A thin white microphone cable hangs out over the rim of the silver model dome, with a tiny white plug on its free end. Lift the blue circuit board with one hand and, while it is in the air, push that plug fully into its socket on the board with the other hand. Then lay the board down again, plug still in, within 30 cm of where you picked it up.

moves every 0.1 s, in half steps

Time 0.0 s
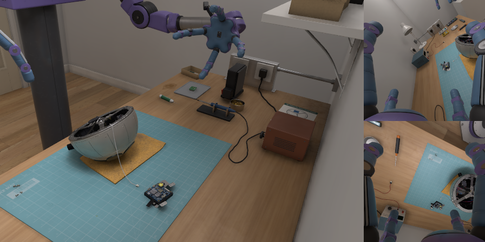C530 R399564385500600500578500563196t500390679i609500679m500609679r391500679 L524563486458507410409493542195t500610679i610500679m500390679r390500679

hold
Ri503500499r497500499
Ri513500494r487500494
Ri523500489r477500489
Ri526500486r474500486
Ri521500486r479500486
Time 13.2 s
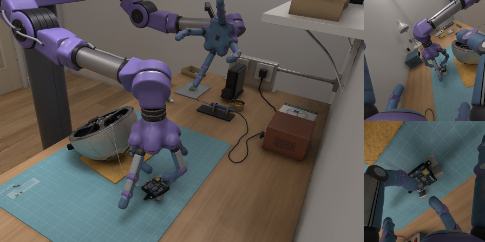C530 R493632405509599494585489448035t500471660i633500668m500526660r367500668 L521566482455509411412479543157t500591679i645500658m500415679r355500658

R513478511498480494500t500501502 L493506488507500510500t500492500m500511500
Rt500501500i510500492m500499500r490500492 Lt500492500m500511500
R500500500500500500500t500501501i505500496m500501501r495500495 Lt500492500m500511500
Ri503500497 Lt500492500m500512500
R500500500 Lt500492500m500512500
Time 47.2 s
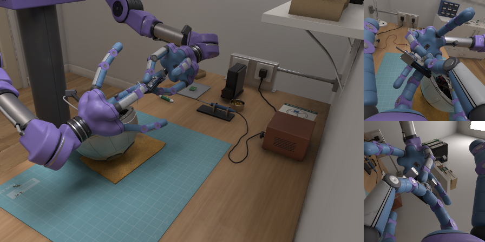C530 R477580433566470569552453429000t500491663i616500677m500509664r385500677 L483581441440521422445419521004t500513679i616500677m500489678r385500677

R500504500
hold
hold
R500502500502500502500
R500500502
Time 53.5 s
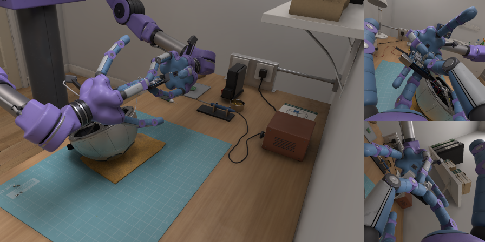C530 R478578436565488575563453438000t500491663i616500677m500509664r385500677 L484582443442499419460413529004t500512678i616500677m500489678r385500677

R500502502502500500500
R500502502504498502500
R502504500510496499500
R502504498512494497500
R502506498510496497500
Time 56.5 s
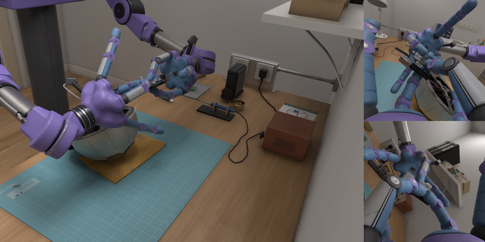C530 R478578436562482576565459437000t500491664i638500664m500510664r359500662 L484582443442499419460413529004t500512678i616500677m500488678r385500677

Ri494500505r508500506
R500502500502500498500t500508494i496500503r508500506
R500502500504498498500i498500501r508500505
R500504500504498498500i498500501r508500505
Rr508500505
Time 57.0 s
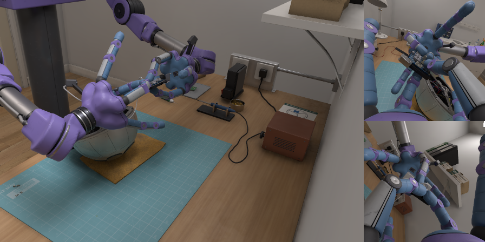C530 R478578436561479576565459436000t500492664i630500670m500510664r371500670 L484582443442499419460413529004t500512678i616500677m500488678r385500677

R502502500i496500503r508500505
Ri494500503r509500505
Ri496500502
R500500500i501500499
Rr503500501
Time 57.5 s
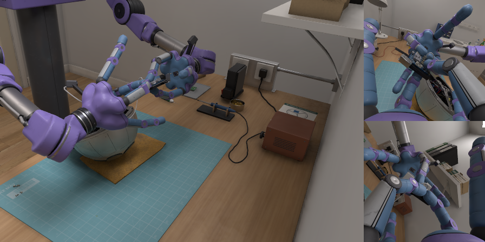C530 R478579436561479576565459436000t500492664i621500676m500510664r382500676 L484582443442500419460413529004t500511678i616500677m500488679r385500677

R498498500
R498496500
hold
R500498502
hold
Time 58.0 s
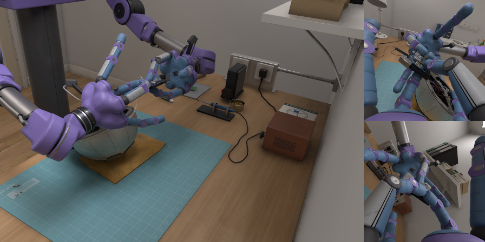C530 R478578436561479576565459436000t500492664i624500674m500510664r384500677 L484582443442499419460413529004t500511678i616500677m500488679r385500677

hold
R500500500t500507495m500490493
R498500498t500503498i502500499m500496497
R489502489t500499500i501500500m500501500
R481502477498500500500t500497500m500503500
R474500469494500500500t500495500i501500499m500505500r498500499
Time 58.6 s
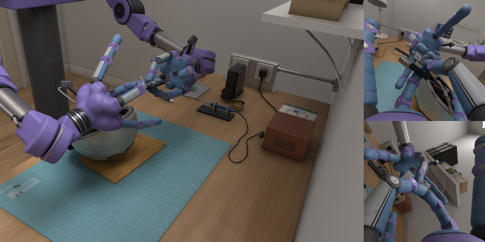C530 R475578432561480576565458437002t500490664i624500674m500511664r384500677 L484582443442499419460413529004t500511678i616500677m500488679r385500677

R476494469488498503500t500488499i512500492m500511499r485500492
R489488479480496503500t500490499i513500491r480500489
R502484494470496502500t500497499i512500492m500503499r480500488 Lt500469476m501541466
R510484503464496502500t500490500i506500495m500511500r485500489
R510486503464496502500t500484503i505500496m500518504r490500492
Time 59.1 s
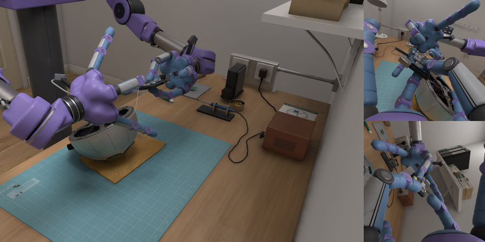C530 R474576430559500581568446451029t500475663i638500665m500524663r359500662 L484582443442499419460413529004t500511678i616500677m500488679r385500677

R512488503464494502500i508500493m500516505
R512488505464494502500i507500494r495500496
R510490505464496500500
R510492503464496500500
R510494503464494500500i501500499
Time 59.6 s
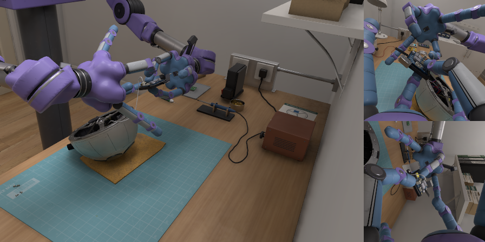C530 R477574431555527579570433474053t500464666i645500658m500536668r356500659 L484582443442499419460413529004t500511678i616500677m500488679r385500677

R510494503466494498500r498500498
R508494502466494498500
R508494500464494498500t500499501
R508494500464494498500
R508496500464494498500t500499501
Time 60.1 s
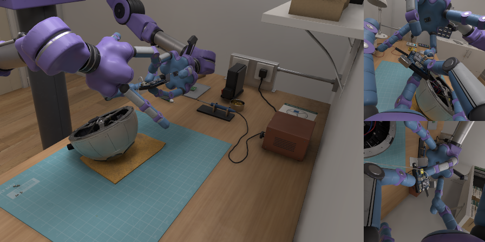C530 R479574430552550569568427502054t500463667i646500658m500537668r356500660 L484582443442499419460413529004t500511678i616500677m500488679r385500677

R508496498464494498500r497500497
R508494498466494498500
R508492498466494498500
R508494498464494498500
R506494498464494498500
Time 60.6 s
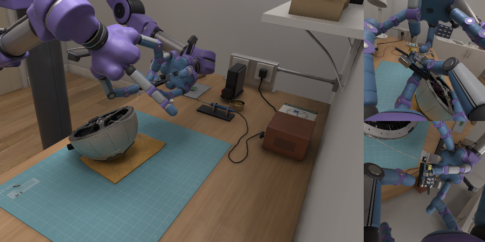C530 R481573429550569552565430529054t500463667i646500658m500537668r356500660 L484582443442499419460413529004t500511678i616500677m500488679r385500677

R506492498466494498500
R506492498466492500500
R506492498464492500500
R506490500464494500500
R506490500464494500500
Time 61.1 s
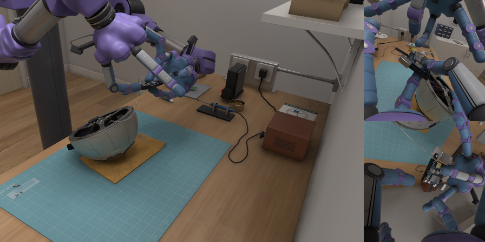C530 R483571428549582530562443554054t500463667i646500658m500537668r356500660 L484582443442499419460413529004t500511678i616500677m500488679r385500677

R506490502464494500500
R504490504466494502500
R502490506464494504500
R503490510464496504500 L500498498502500498500
R501492516466498506500 L500498498502500496500
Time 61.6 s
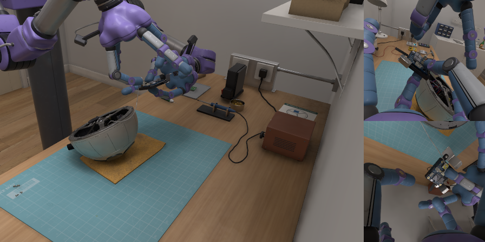C530 R483569428547588504559465573054t500463667i646500658m500537668r356500660 L484582443442500419460413529004t500511678i616500677m500488679r385500677

R499494520470500508500 L500498498502500496500
R499498526472504508500 L500500500502500496500
R498500530476506507500 L500500500502500496500
R496502534482508509500 L500498498
R496504532486510509500 L500498498502502498500
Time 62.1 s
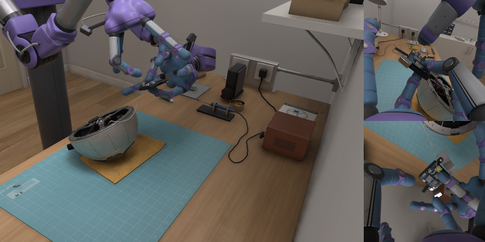C530 R482568435540590484564485575054t500463667i646500658m500537668r356500660 L484582442441503419457414528004t500511678i616500677m500488679r385500677

R496506528490510507500 L500498498504502496500
R495504524492508504500
R497502514
Lt500470477m501542465
hold
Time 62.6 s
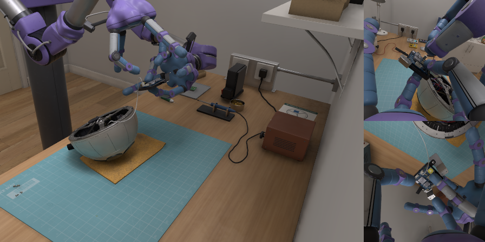C530 R481569439537590478568490573054t500463667i646500658m500537668r356500660 L484582442441506420456414527004t500511678i616500677m500488679r385500677

hold
R504510498
R508522494
R512526493500500498500
R510524493498498496500
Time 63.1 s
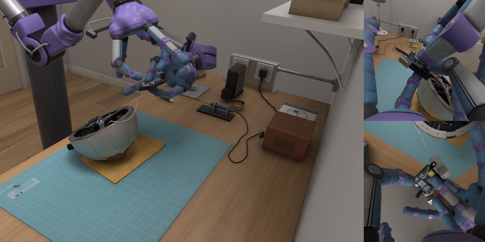C530 R483573438538590478567490573054t500463667i646500658m500537668r356500660 L484582442441506419456414526004t500511678i616500677m500488679r385500677

R510524493
R508522494
R508518496
R506514498
R504512498
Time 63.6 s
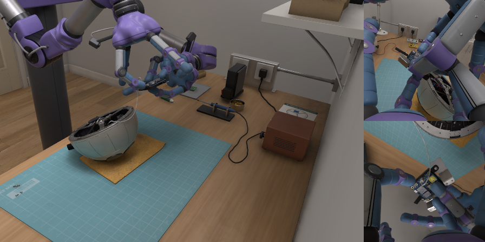C530 R485578436539589477567490574054t500463667i646500658m501537668r356500660 L484582442441506419456414526004t500511678i616500677m500488679r385500677

R504510498m499501500
hold
hold
hold
Rt500505495r498500498
hold
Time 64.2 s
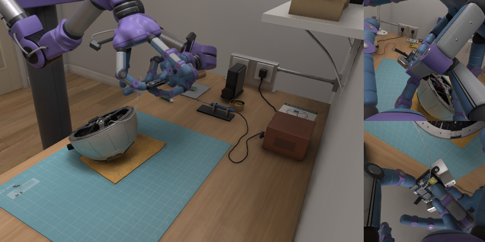C530 R485579436539589477567490574052t500466665i646500658m500537667r357500660 L484582442441505420456414526004t500511678i616500677m499488679r385500677

Rt500504497
Rt500501500m500499500
Rt500500502i498500502m500493497r498500498 Lt499471478m502543464
Ri494500505r500500499
Rt500501500r501500501
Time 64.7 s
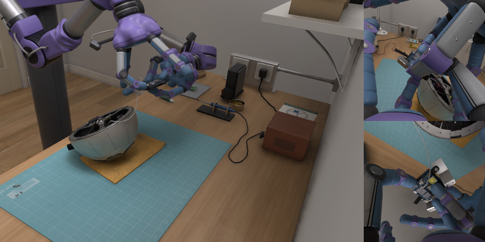C530 R485579436539589477567490574050t500466665i642500661m500535667r360500663 L484582442441506420456414526004t500511678i616500677m499488679r385500677

Rt500502498i495500504
Rt500503498i495500504m500496498r499500499
Ri495500504
Rt500502499
Rt500501500i499500501m500498499
Rt500499500i502500499m500499500 Lm502543463r499500500
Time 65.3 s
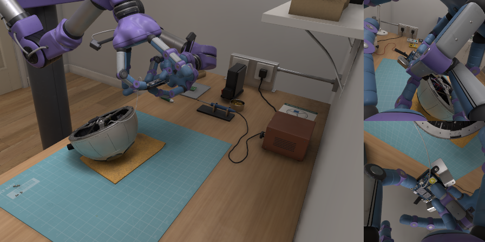C530 R485579436539589478567490574049t500467665i638500665m500535667r360500663 L484582442441506420456414527004t500511678i616500677m499488679r386500677

R502502500502500502500t500499501m500501502
R502502498508502506500
R502502498508502508500t500503499i506500495m500496498r496500496
Rt500503498i504500496m499494497r500500499
Ri502500498m499495497r503500502
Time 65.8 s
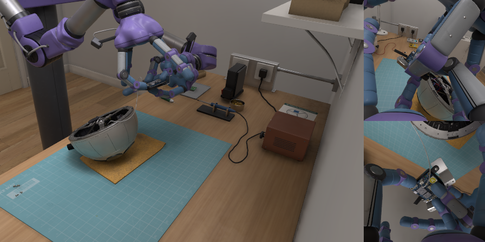C530 R486579436535592481568489573049t500467665i641500662m501535667r359500661 L484582442441506419456414526004t500511678i616500677m499488679r384500677

Ri499500500r504500504
Ri501500499r503500503 Lt499471479m504544463
Rr504500503
Rr501500501
Rr502500501
hold
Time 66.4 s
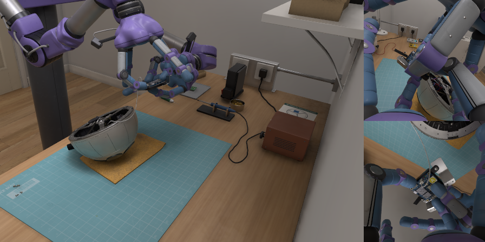C530 R486579436535592481568489573049t500466664i636500666m500535666r363500665 L484582442441506420456414526004t500511678i616500677m499488679r384500677

R500500500i503500497r500500499
Rr501500500 Lt499472479m504544462
R498498500
hold
R498498500 Lt499471479
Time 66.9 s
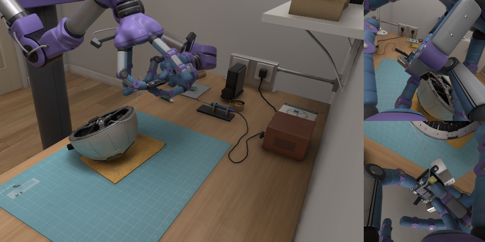C530 R485579436535592481568489573049t500466664i634500668m500535667r366500666 L484582442441506420456414526004t500511678i616500677m499488679r384500677

Lt499472479
Rt500504498i504500497m501494497r502500502 Lt498472479m503544461
Rm501493497r503500503 Lt499472479
Rt500505497i503500498m501492496r505500504 Lt499472479
Ri501500499m500491495r506500504 Lt499477484m503537471
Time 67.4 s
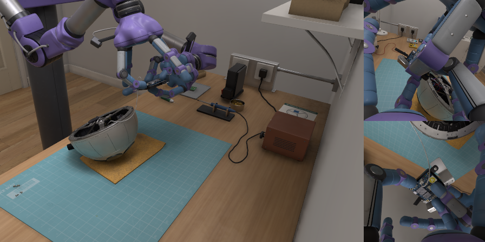C530 R485579436535592481568489573049t500467664i635500667m500535667r369500669 L483582442441505420456414527004t500511678i616500677m500488679r384500677

Rt500506497m500490495r504500502 Lt499491495m501516491
Ri499500501m500489495r504500502 Lt500501500m500499500
Rt500507496i496500503m500488494r504500502 Lt500503500m500497500
Ri495500504r506500503 Lt500504499m500496499
Rt500508495i497500502m500487493r506500503 Lt500515500i513500493m501485499r486500493
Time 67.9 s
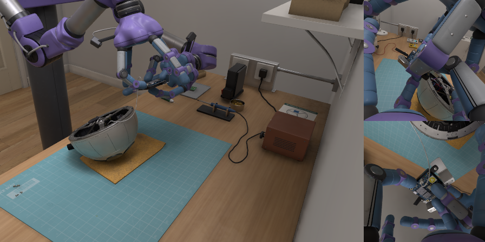C530 R485579436535592481568489573049t500467664i632500669m500535667r376500673 L484582442441505419456414527011t500515678i616500677m499485679r384500677

Rt500509495m500486492r506500503 Lt500515500i520500488r480500489
Ri499500500r505500502 Lt500509501i522500486m500490501r481500488
Li516500489m500497501r485500489
Li511500492r488500491
Ri504500497r501500501 L500500502i506500495
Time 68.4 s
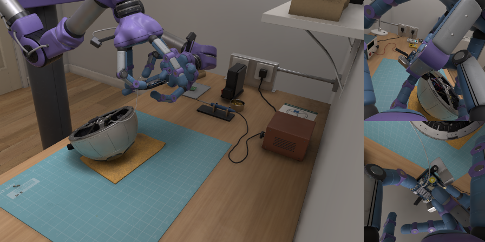C530 R485579436535592481568489573049t500467664i624500674m501535667r383500676 L484582442441505419456414527037t500528679i643500660m500472679r358500661

L506500508r496500497
L513500517i502500498r499500499
L522496529
L526496537r499500499
L534494544i503500497r498500498
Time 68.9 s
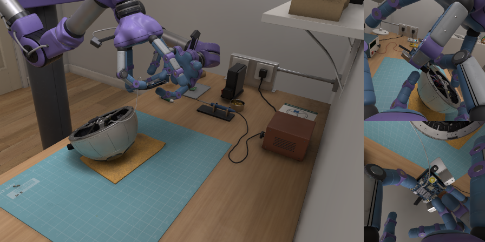C530 R485579436535592481568489573049t500467664i623500675m501535667r384500677 L488581448441506419456414526037t500528679i643500660m500472679r356500659

R502500498 L537492550
R504504496502504500500 L539490552
R506510492504510502500 L537490548r497500497
R509518487508514502500 L532488542
R513522483508518500500 L528488539
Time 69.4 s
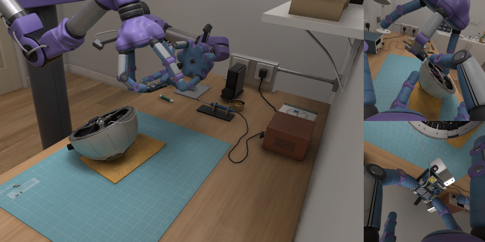C530 R486581435533593482572487568049t500467664i623500675m501535667r384500677 L497578461441506419456414526037t500528679i643500660m500472679r356500660

R515526475510524499500 L524490533
R514528469510530499500 L519492527
R514528463510532499500 L517494521
R514526463510532499500 L513494517
R512524459508532498500 L507496510
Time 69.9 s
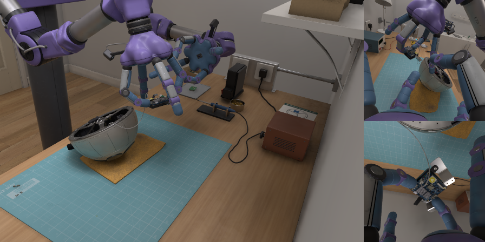C530 R490588426528594483588482545049t500467664i623500675m501535667r384500677 L503576468441506419456414526037t500528679i643500660m500472679r356500660

R508522456506532498500
R506520456506532498500
R506520456506532498500
R504520456506532498500
R500520456506532498500
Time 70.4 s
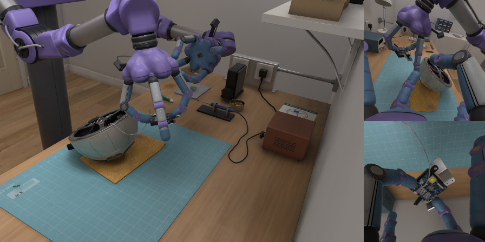C530 R492595414524595481597479515049t500467664i623500675m501535667r384500677 L503576468441506419456414526037t500528679i643500660m500472679r356500660

R500520456508532496500
R498522458508534496500
R496524458506532498500
R494526460506532500500
R490530462508532500500
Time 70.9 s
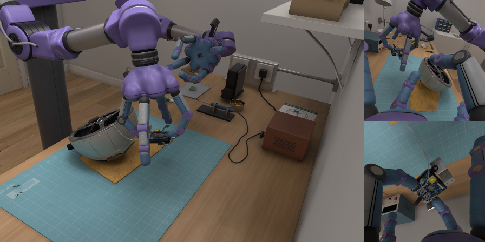C530 R491601403519596481596477483049t500467664i623500675m501535667r384500677 L503576468441506419456414526037t500528679i643500660m500472679r356500660

R488532467508532498500
R486536471508532500500 L500500502
R485538473508532502500
R483540477510532501500
R481544481510532501500
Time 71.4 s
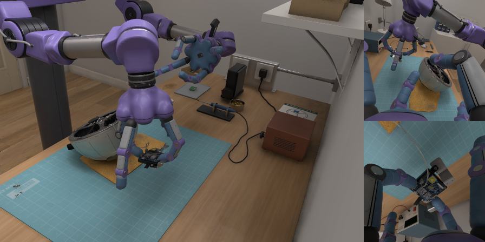C530 R487611395513598484586481453049t500467664i623500675m501535667r384500677 L503576469441506419456414526037t500528679i643500660m500472679r356500660

R479548485510530503500
R477552491512530503500
R474552497512528505500
R472554504512526507500
R474554509512524507500
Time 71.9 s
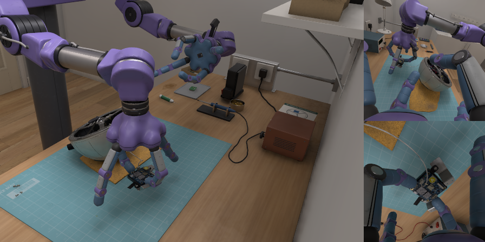C530 R481625394505600493571491430049t500467664i623500675m501535667r384500677 L503576469441506419456414526037t500528679i643500660m500472679r356500660

R477552511510522505500
R481546513508516506500
R483542513506512504500
R490536509504506502500
R494532504
